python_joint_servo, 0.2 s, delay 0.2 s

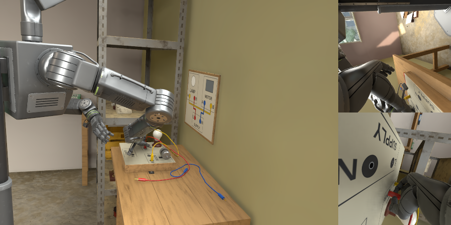R joints 71 29 -118 97 -22 -42 43, 556 -33 49, 83 -14 -55, 17 99 0, 0, tips 12 30 89, 15 48 91, 5 38 52, -8 36 47, -18 35 43. L joints 23 46 -53 121 90 -46 -119, 363 12 114, 52 -63 -58, 77 64 0, 81, tips 13 10 103, 18 -89 104, 3 -90 105, -11 -90 102, -24 -88 86. Torso joints 772. Base. Camera -267 -942 492, 71 67 -21, 69 -72 7
right.servo_j([1.232, 0.500, -2.056, 1.687, -0.388, -0.730, 0.747])
right.gripper.move(0.000)
right.move_thumb(0.012, 0.030, 0.089)
right.move_index(0.015, 0.048, 0.091)
right.move_middle(0.005, 0.038, 0.052)
right.move_ring(-0.008, 0.036, 0.047)
right.move_little(-0.018, 0.035, 0.043)
left.servo_j([0.400, 0.805, -0.932, 2.107, 1.574, -0.798, -2.084])
left.gripper.move(0.081)
left.move_thumb(0.013, 0.010, 0.103)
left.move_index(0.018, -0.089, 0.104)
left.move_middle(0.003, -0.090, 0.105)
left.move_ring(-0.011, -0.090, 0.102)
left.move_little(-0.024, -0.088, 0.086)
torso.move(0.772)
base.move(0.000, 0.000, 0.000)

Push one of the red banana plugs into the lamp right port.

right.servo_j([1.236, 0.504, -2.057, 1.700, -0.384, -0.740, 0.738])
right.move_thumb(0.017, 0.051, 0.076)
right.move_index(0.021, 0.027, 0.075)
right.move_ring(-0.009, 0.035, 0.047)
right.move_little(-0.018, 0.034, 0.043)
left.servo_j([0.397, 0.808, -0.933, 2.113, 1.570, -0.795, -2.083])
